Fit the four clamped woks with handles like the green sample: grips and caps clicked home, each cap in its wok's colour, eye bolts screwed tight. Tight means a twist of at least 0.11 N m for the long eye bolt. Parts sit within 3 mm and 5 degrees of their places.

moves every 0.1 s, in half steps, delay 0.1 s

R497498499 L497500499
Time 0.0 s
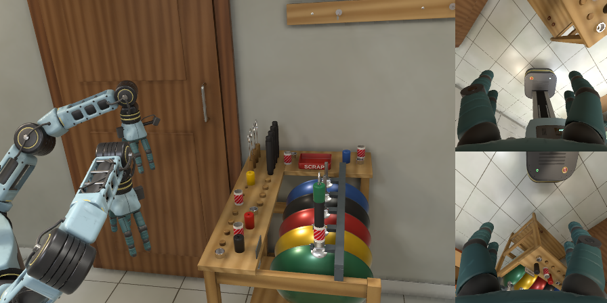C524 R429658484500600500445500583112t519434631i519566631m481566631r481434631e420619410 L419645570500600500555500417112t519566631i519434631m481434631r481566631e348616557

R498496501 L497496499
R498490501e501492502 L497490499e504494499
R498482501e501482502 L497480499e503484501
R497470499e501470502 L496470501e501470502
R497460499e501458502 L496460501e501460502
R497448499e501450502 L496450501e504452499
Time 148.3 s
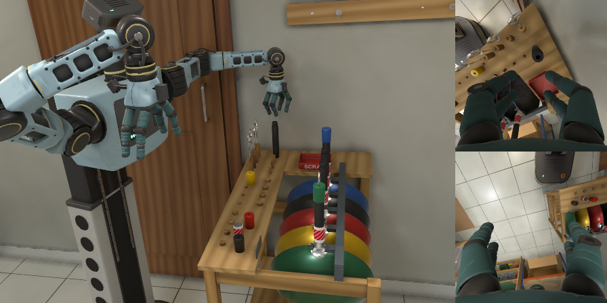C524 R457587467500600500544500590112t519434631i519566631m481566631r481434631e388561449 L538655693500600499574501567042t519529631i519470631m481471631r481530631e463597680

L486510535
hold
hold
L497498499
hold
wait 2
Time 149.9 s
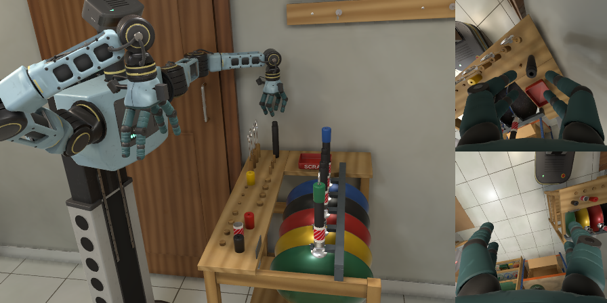C524 R457587467500600500544500590112t519434631i519566631m481566631r481434631e388561449 L535657699500600500574500567042t519529631i519471631m481471631r481529631e461598681

L497550499t500495500i500505500m500505500r500494500
L497570499t500496500i500505500m500505500r500494500
L497588499t500496500i500505500m500505500r500494500
L497600499t500496500i500505500m500505500r500494500
L496600500t500496500i500505500m500505500r500494500e525512493
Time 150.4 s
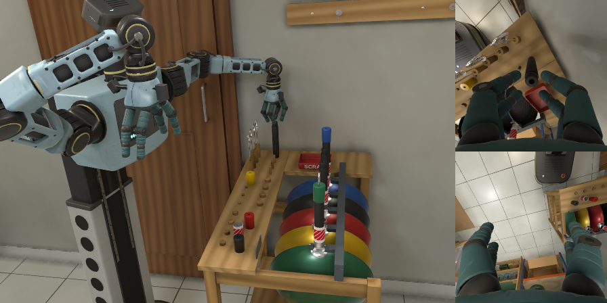C524 R457587467500600500544500590112t519434631i519566631m481566631r481434631e388561449 L536668699500600500574500567028t519521631i519478631m481478631r481520631e463598680

L496592500t500496500i500505500m500505500r500494500
L496568500t500496500i500505500m500505500r500494500
L496544501t500496500i500505500m500505500r500494499
Lt500496500i500505500m500505500r500494499
Lt500496500i500505500m500505500r500495500
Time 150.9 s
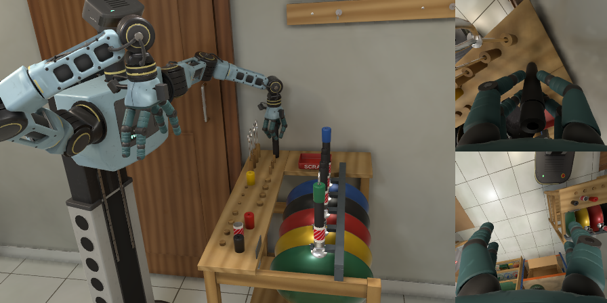C524 R457587467500600500544500590112t519434631i519566631m481566631r481434631e388561449 L535685699500600500574500567014t519515631i519485631m481485631r481512631e468600679

L497500499t500496500i500505500m500505500r500495500
Lt500496500i500505500m500505500r500496500
Lt500495500i500499500m500505500
Lt500495500i500499500m500505500r500497500
Lt500495500
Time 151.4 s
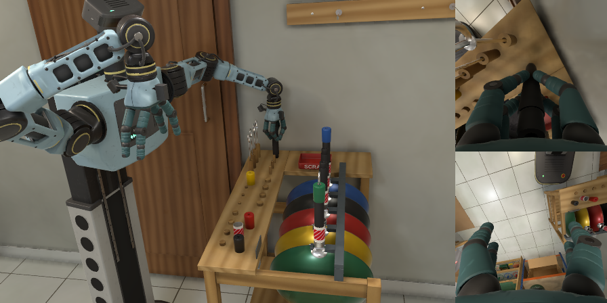C524 R457587467500600500544500590112t519434631i519566631m481566631r481434631e388561449 L535686699500600500574500567004t519510631i519490631m481492631r481507631e468600679

L497498499t500498499i500506498m500504498r500495498
L497490499t500495496i500512495m500510494r500489494
L497476499t500489495i500519492m500518491r500482491
L499444498t500489495i500518492m500518491r500482491
L497414499
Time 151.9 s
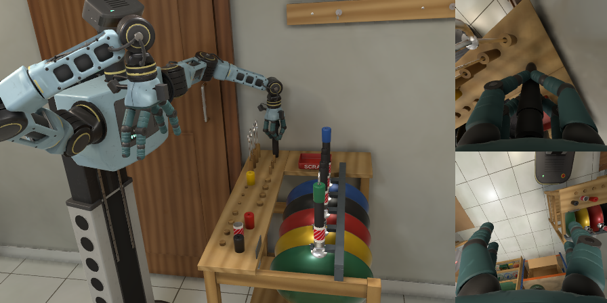C524 R457587467500600500544500590112t519434631i519566631m481566631r481434631e388561449 L535685699500600500574500567000t519506630i519493630m481493631r481505631e468600679

L497386499
L497372497t499491496i500515493e469496508
L501384485
L504406466
L511434434
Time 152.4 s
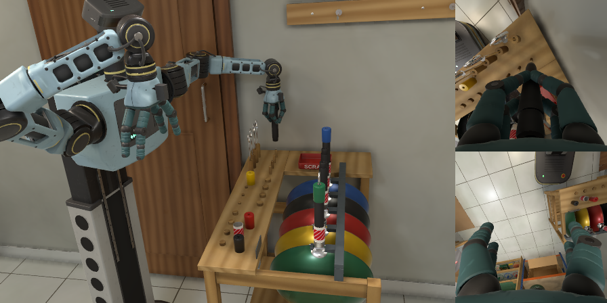C524 R457587467500600500544500590112t519434631i519566631m481566631r481434631e388561449 L536664699500600500574499567000t519505630i519493630m481494631r481505631e462598681

L516452400
L523460367
L526460347
L528458336e544496487
L528458331e556496483
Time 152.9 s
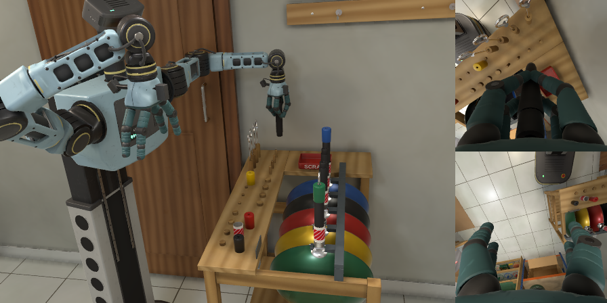C524 R457587467500600500544500590112t519434631i519566631m481566631r481434631e388561449 L540653679500600501574499567000t519505630i519493630m481494631r481505631e463597680

L527458329e568496476
L529458329
L529458329
L529458329
L529458329
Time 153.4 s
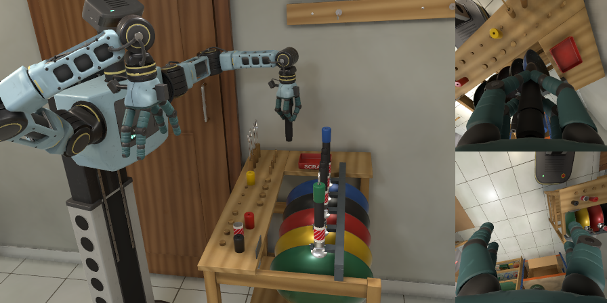C524 R457587467500600500544500590112t519434631i519566631m481566631r481434631e388561449 L546645644500600501574499567000t519505630i519493630m481494631r481505631e477596676

L527458329
L527458329e598472414
L527458329
L528458331
L528458331
